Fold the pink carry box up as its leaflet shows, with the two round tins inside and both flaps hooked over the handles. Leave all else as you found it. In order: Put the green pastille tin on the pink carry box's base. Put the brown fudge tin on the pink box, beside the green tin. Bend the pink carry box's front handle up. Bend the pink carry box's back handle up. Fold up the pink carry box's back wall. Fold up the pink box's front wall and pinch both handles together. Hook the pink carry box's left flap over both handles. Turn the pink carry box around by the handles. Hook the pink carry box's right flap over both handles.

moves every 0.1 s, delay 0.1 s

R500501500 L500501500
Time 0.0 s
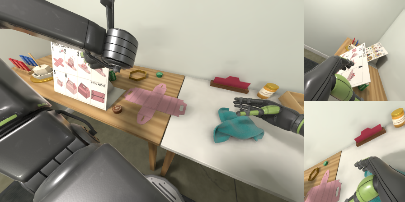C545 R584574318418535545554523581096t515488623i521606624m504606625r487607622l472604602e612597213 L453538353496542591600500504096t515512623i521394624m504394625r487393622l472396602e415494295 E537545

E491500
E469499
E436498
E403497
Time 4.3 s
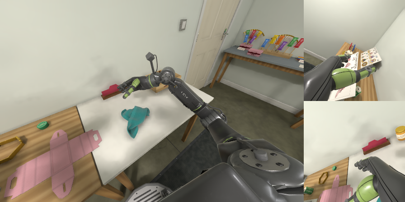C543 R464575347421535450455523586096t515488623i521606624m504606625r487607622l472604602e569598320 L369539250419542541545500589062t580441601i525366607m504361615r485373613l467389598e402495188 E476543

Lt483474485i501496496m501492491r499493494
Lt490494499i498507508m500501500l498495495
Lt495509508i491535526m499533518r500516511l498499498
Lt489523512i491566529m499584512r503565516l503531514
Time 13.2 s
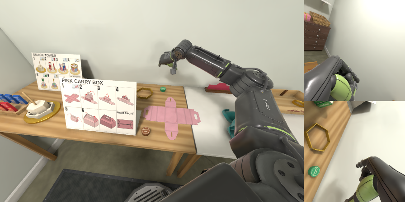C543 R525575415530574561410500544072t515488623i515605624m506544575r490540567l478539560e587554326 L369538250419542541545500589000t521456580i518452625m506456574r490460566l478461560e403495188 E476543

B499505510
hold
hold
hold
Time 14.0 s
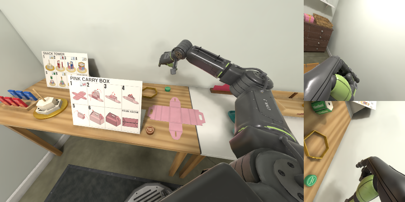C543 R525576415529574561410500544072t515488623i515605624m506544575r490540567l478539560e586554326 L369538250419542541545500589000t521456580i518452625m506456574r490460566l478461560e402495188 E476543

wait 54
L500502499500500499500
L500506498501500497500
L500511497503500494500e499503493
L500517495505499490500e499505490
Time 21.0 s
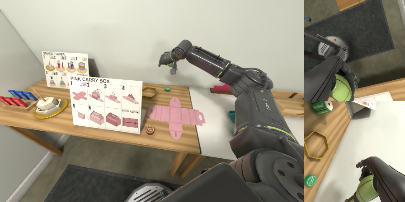C543 R525576415529574561410500544072t515488623i515605624m506544575r490540567l478539560e586554326 L404569266494555583476418552000t521456580i518452625m506456574r490460566l478461560e391523167 E476543

L545461535527494451500e483538498
L537449532526493450500e483538502
L526441529523493449500e482537507
L515438525519492448500e482535513
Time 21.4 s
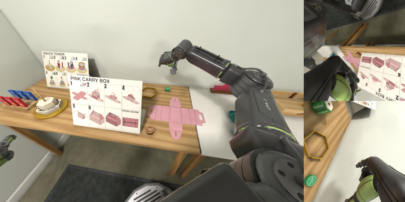C543 R525576415529574561410500544072t515488623i515605624m506544575r490540567l478539560e586554326 L421552279510521597425438522000t521456580i518452625m506456574r490460566l478461560e385535166 E476543

L504440523515492448500e482532518
L494445522510492448500e483527522
L487454522504493449500e483523526
L483466524498494452500e484520530
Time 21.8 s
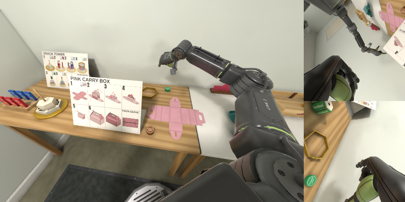C543 R525576415529574561410500544072t515488623i515605624m506544575r490540567l478539560e586554326 L422523291501494600401516502000t521456580i518452625m506456574r490460566l478461560e376550176 E476543

L484479526493494455500e485515533
L487491528487495458500
L493503529483496462500
R501501499 L500513529479497467500
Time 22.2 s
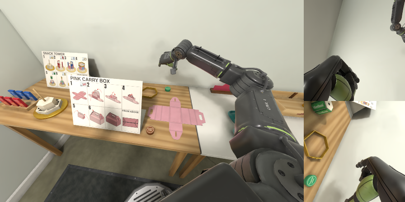C543 R525576415529574561410500544072t515488623i515605624m506544575r490540567l478539560e586554326 L416516303494512599431571487000t521456580i518452625m506456574r490460566l478461560e371555190 E476543

L507522526476498472500
L513528522474499477500
L517532517472499482500
L520535511471499486500
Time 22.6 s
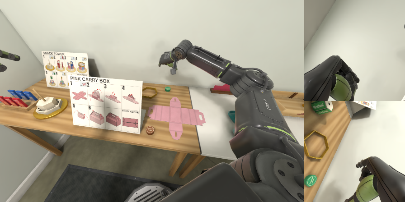C543 R525576415529574561410500544072t515488623i515605624m506544575r490540567l478539560e586554325 L419526313501543590460583461000t521456580i518452625m506456574r490460566l478461560e368556202 E476543

L521535504472499490500e501468515
L520534499474499493500e503462510
L519534494473498495500e503469513
L517531491475498497500e503480517
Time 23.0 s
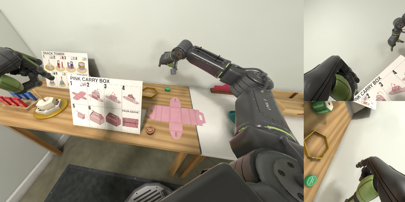C543 R525576415529574561410500544072t515488623i515605624m506544575r490540567l478539560e586554325 L428542315508575566472565429000t521456580i518452625m506456574r490460566l478461560e368547211 E476543

L513526490479499499500e503484514
L511521489482499500500e503485512
L509517488485499501500e502488509
L506514489488499501500e503490508
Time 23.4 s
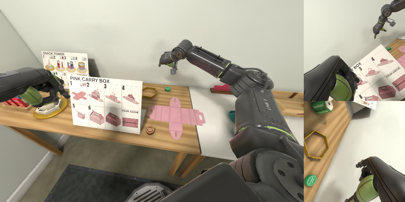C543 R525576415529574561410500544072t515488623i515605624m506544575r490540567l478539560e586554325 L433554310509592538476539411000t521456580i518452625m506456574r490460566l478461560e370540217 E476543

L504510491492500501500e502493504
L503506494495500501500
hold
hold
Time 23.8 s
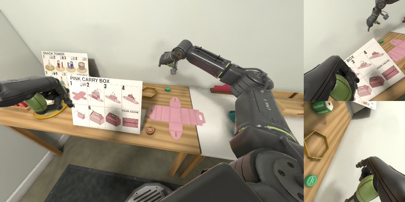C543 R525576415529574561410500544072t515488623i515605624m506544575r490540567l478539560e586554325 L435558306506597525477526406000t521456580i518452625m506456574r490460566l478461560e370536219 E476543

hold
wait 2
L500502498
hold
L500501498
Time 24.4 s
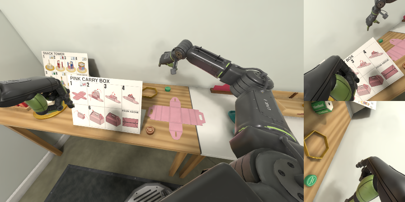C543 R525576415529574561410500544072t515488623i515605624m506544575r490540567l478539560e586554325 L435558306506597525477526406000t521456580i518452625m506456574r490460566l478461560e370537219 E476543

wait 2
R500502499
R501512501
R502524503
R503535504
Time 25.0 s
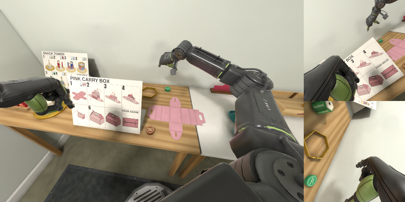C543 R525578415529574561410500543072t515488623i515605624m506544575r490540567l478539560e586555325 L435558305506597525477526406000t521456580i518452625m506456574r490460566l478461560e370537219 E476543

R503541505
R503544506
R502544506500499500500
R503544505
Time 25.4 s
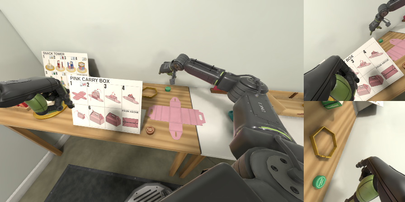C543 R526597418529574560410500544072t515488623i515605624m506544575r490540567l478539560e586563325 L435558305506597525477526406000t521456580i518452625m506456574r490460566l478461560e370537219 E476543

R503542505
R502537504501500500500e495511501
R502529503e495506502
R502517501e497504501
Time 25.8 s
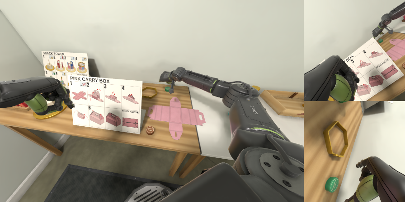C543 R527612421529574561410500543072t515488623i515605624m506544575r490540567l478539560e584567325 L435558305506597525477526406000t521456580i518452625m506456574r490460566l478461560e370537219 E476543

hold
hold
hold
hold
hold
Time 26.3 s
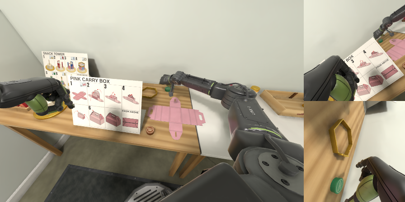C543 R528616421529574561410500543072t515488623i515605624m506544575r490540567l478539560e584569325 L435559305506597525477526406000t521456580i518452625m506456574r490460566l478461560e370537219 E476543

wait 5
R502508504t500503501i500494501
R504516509t500512502i500490502
R505524512t500511501i500490501
R507526514t500505501i500495501
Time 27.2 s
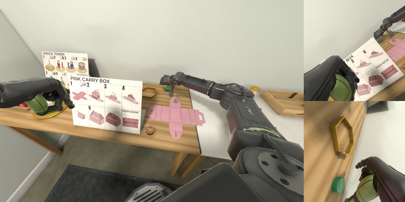C543 R528620423529574561410500543066t515491624i515600625m506544575r490540567l478539560e582570326 L435559305506597525477526406000t521456580i518452625m506456574r490460566l478461560e370537219 E476543

R506524512t500506501i500487501m500500498r500501498l500500499
R505520509t500502500i500499500m500500499r500501500l501500500
R503514506t500510501i500491501m500500499r500501499l501500499
R502510503t500518500i501484500m500500497r500500497l501500497
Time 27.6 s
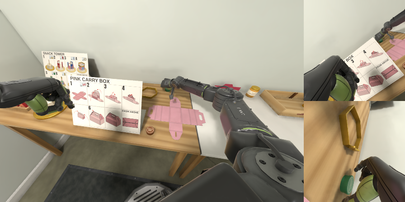C543 R531630429529574561410500543051t515501625i515589626m506544574r490540566l479539559e575575328 L435559305506597525477526406000t521456580i518452625m506456574r490460566l478461560e370537219 E476543

R502505501t500498500i500500499m500500501r500499500l500499500
Rt500493499i500509499r500500501l500500501
Rr500500502l500500502
R499500499
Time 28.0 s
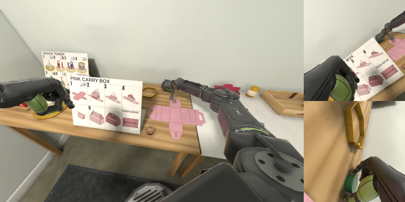C543 R532632430529574561410500543049t515503625i515589626m506543574r490540566l479539559e575575328 L435559305506597525477526406000t521456580i518452625m506456574r490460566l478461560e370537219 E476543

Rt500502499i500494499
Rt500509500i500489500
Rt500510500i500489500
Rt500511500i500488500
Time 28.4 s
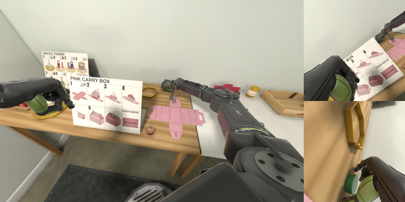C543 R531632430529574561410500543044t515506625i515584625m506544574r490540566l479539560e574575328 L435559305506597525477526406000t521456580i518452625m506456574r490460566l478461560e370537219 E476543

Rt500509500i500488500
Rt500509500i500489500
Rt500504500i500498500
Rt500502499i500496499m500500499
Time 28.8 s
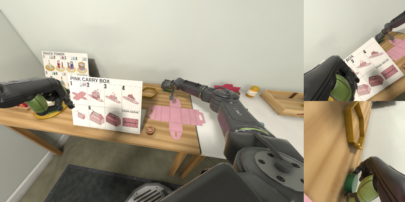C543 R531632430529574561410500543031t515514625i515575626m506544574r490540566l479539560e574575328 L435559305506597525477526406000t521456580i518452625m506456574r490460566l478461560e370537219 E476543

Rt501508499i501490498m500500497r500500497l500500497
Rt501512498i502485497l501500497
R500498499i501487497m500500497r500500497
R500491499t500516498i501485497m500500497r500500497l501501498
R500481499m500500497l501500498
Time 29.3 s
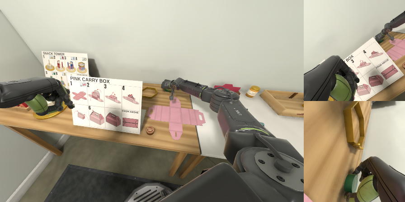C543 R531632430529574561410500543030t515514624i516573625m506544571r490540563l479539557e575575328 L435559305506597525477526406000t521456580i518452625m506456574r490460566l478461560e370537219 E476543

R500471499m500500497r500500497l500500498
R500464499t501516498m500500497r500500497l500500498
R499464499
R500469499m500500497r500501497l500501498
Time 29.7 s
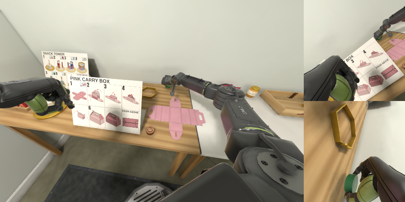C543 R531619430529574561410500543030t515514624i515573625m506544567r490540560l479540554e578569328 L435559305506597525477526406000t521456580i518452625m506456574r490460566l478461560e370537219 E476543

R500482499
Rm500500497l500501498
R500500499
Rm500501498r500501499l500501499
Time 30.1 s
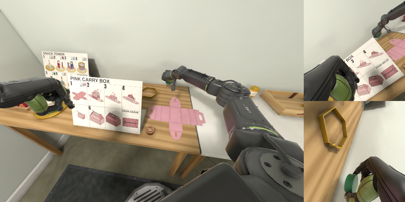C543 R531612430529574561410500543030t515514624i515573625m506544563r490541557l478541552e579567328 L435559305506597525477526406000t521456580i518452625m506456574r490460566l478461560e370537219 E476543

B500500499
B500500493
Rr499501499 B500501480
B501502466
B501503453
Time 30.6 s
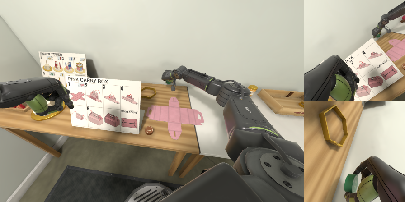C543 R531612430529574561410500543030t515514624i515573625m506545563r490542556l478542551e579567328 L435559305506597525477526406000t521456580i518452625m506456574r490460566l478461560e370537219 E476543

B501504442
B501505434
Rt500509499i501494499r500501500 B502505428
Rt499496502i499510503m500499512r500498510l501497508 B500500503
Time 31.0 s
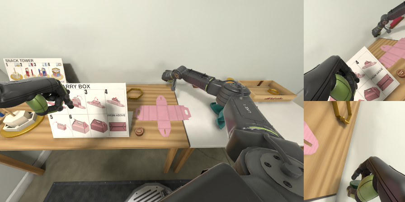C543 R532612430529574561410500543009t516529623i516559623m506545562r490542556l478542551e579567328 L435559305506597525477526406000t521456580i518452625m506456574r490460566l478461560e370537219 E476543

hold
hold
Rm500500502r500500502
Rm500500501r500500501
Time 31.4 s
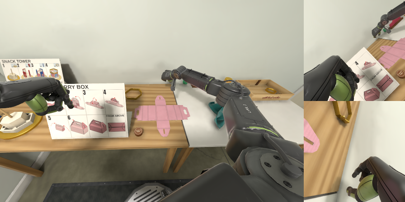C543 R532612430529574561410500543016t515525625i516569626m506543574r490540565l479539559e579567328 L435559305507596525477526406000t521456580i518452625m506456574r490460566l478461559e371537219 E476543

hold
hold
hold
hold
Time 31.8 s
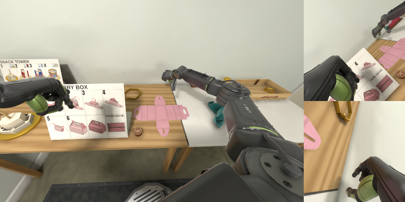C543 R532612430529574561410500543017t515524625i516569626m506543574r490540566l479539559e579567328 L435559305506597525477526406000t521456580i518452625m506456574r490460566l478461559e370537219 E476543

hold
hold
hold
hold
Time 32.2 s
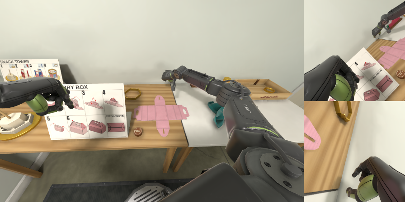C543 R531612430529574561410500543017t515524625i515569626m506543574r490540566l479539559e579567328 L435559305506597525477526406000t521456580i518452625m506456574r490460566l478461559e370537219 E476543

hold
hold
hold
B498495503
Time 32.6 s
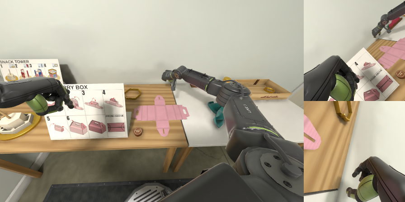C543 R532612430529574561410500543017t515524625i515569626m506543574r490540566l479539559e579567328 L435559305506597525477526406000t521456580i518452625m506456574r490460566l478461560e370537219 E476543

B495484509
B491470517
B488457524
B485448528
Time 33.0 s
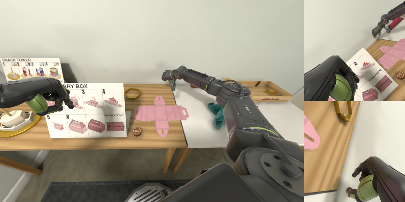C543 R533612430529574561410500543017t515524625i515569626m506543574r490540566l479539559e582567328 L436559305507596525477526406000t521456580i518452625m506456574r490460566l478461559e373537219 E476543

B484445530
B484446530
B485450528
B488459523
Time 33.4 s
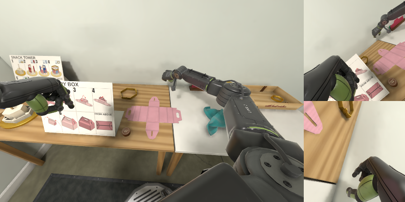C543 R531612430529574561410500543017t515524625i515569626m506543574r490540566l479539559e580567329 L435558305506597525476526406000t521456580i518452625m506456574r490460566l478461559e372537218 E476543

B492471517
B496485509
hold
hold
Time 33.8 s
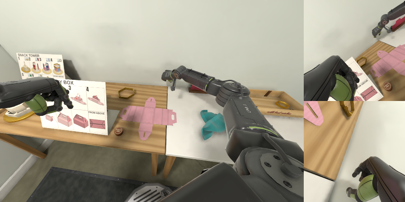C543 R530612430529574561410500543017t515524625i515569626m506543574r490540566l479539559e577567328 L434558305506597525477526406000t521456580i518452625m506456574r490460566l478461559e368537218 E476543

hold
hold
hold
hold
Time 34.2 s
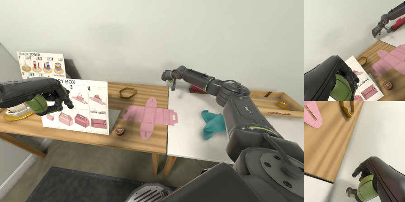C543 R532612430529574561410500543017t515524625i515569626m506543574r490540566l479539559e580567328 L435559305507597525477526406000t521456580i518452625m506456574r490460566l478461559e371537219 E476543

hold
hold
hold
Rt500498500i500502500m500500501
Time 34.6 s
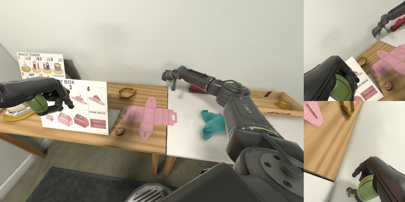C543 R531612430529574561410500543017t515524625i515569626m506543574r490540566l479539559e579567328 L435559305506597525476526406000t521456580i518452625m506456574r490460566l478461559e370537219 E476543

Rt500490501i500512502m499502513r500499505l500500502
Rt500479502i500523502m498517537r500500525l502497515
Rt501474500i504529499m498541547r498526551l499512540
Rt501474498i503519498m499555536r497559550l493545546
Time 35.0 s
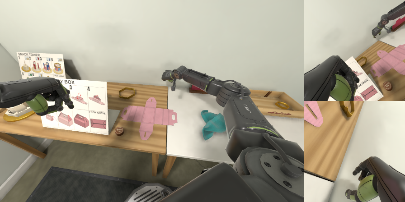C543 R531612430529574561410500543033t515515626i515582628m505545589r490538573l479537563e579567328 L435559305506597525477526406000t521456580i518452625m506456574r490460566l478461559e370537219 E476543

Rt500482497i505514497m500544516r497560530l491566527
Rm500523502r500539507l493551506
Rm500512499r501515498l499525495
Rr501510498l501507497
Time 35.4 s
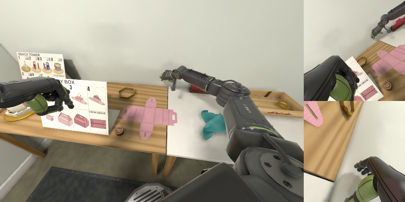C543 R532612430529574561410500543096t515489623i520603625m504599626r487597623l471595607e579567328 L435559305506597525477526406000t521456580i518452625m506456574r490460566l478461559e370537219 E476543

Rt500499500m500505500l501505497
hold
hold
R504500488499504503500
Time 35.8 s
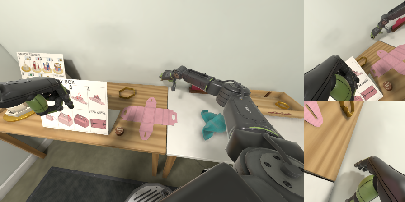C543 R531612430529574561410500543096t515487623i521604625m504606625r488607621l472602603e579567328 L435559305506597525477526406000t521456580i518452625m506456574r490460566l478461559e370537219 E476543

R510499476498510507500
R518498469498517512500
R524498469497522516500
R527498475495524518500
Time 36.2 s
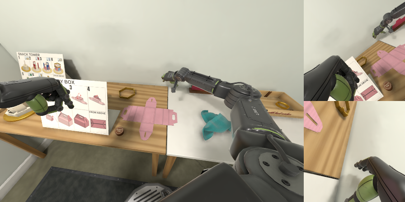C543 R536612422530578555417493555096t515488623i521604625m504607625r488607621l473602603e588568323 L435559305507597525477526406000t521456580i518452625m506456574r490460566l478461559e370537219 E476543

R528498482495525518500
R528499489495525517500
R529499493495525517500
R531498497496525518500
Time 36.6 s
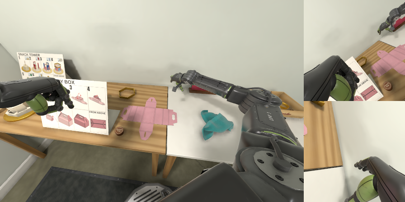C543 R548611413525588539446479582096t515488623i521604625m504607625r488607621l473602603e597568316 L435559306506597525477526406000t521456580i518452625m506456574r490460566l478461559e370537219 E476543

R531498500496524518500
R532498502496524517500
R531498503496524516500
R525499503497520514500
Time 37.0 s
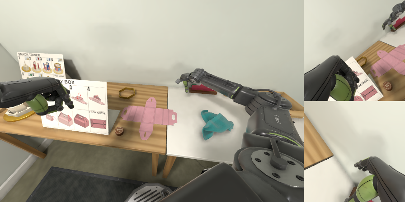C543 R562611413511596525490476597096t515488623i521604625m504607625r488607621l473602603e602567313 L435559306506597525477526406000t521456580i518452625m506456574r490460566l478461559e370537219 E476543

R518500502498514510500
R509500500499507505500
hold
hold
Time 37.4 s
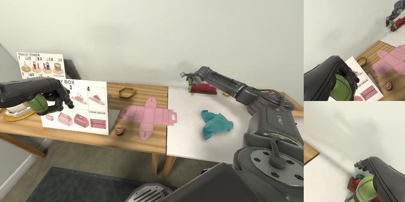C543 R569611414502598521511479597096t515488623i521604625m504607625r488607621l473602603e602567312 L435559306506597525477526406000t521456580i518452625m506456574r490460566l478461559e370537219 E476543

hold
R510500503499500500500
R522501507499501500500e500496501
R529502510e500494502
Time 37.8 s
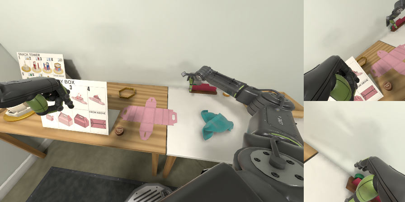C543 R573611416502598520511480597096t515488623i521604625m504607625r488607621l473602603e602567312 L435559306506597525477526406000t521456580i518452625m506456574r490460566l478461559e370537219 E476543

R531503510499501500500e499497501
R532504507
R530505504
R530506502
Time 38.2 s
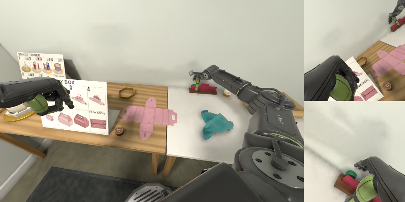C543 R585613419502598518512482598096t515488623i521604625m504607625r488607621l473602603e602566313 L435559305506597525476526406000t521456580i518452625m506456574r490460566l478461559e370537219 E476543

R529506501
R524508500
R517511500
R509515500
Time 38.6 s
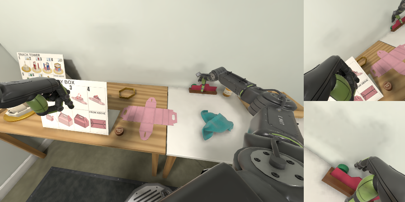C543 R596616420502598518512481598096t515488623i521604625m504607625r488607621l473602603e602567312 L435559305506597525476526406000t521456580i518452625m506456574r490460566l478461559e370537219 E476543

R502518499
R499519498
R499518499
R498515499
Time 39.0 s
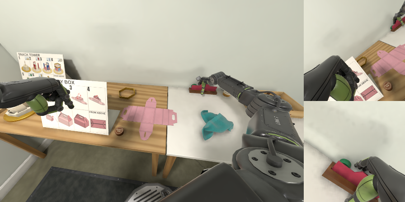C543 R598625420502598519512481598096t515488623i521604625m504607625r488607621l473602603e601570312 L435559306506597525477526406000t521456580i518452625m506456574r490460566l478461559e370537219 E476543

R496510499
R492503500
R486498501
R482495501
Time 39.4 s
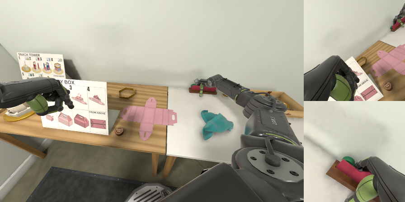C543 R594627421502598519512481597096t515488623i521604625m504607625r488607621l473602603e600571313 L435559305506597525477526406000t521456580i518452625m506456574r490460566l478461559e370537219 E476543

R480495501
R479496501
R476497501
R475499502
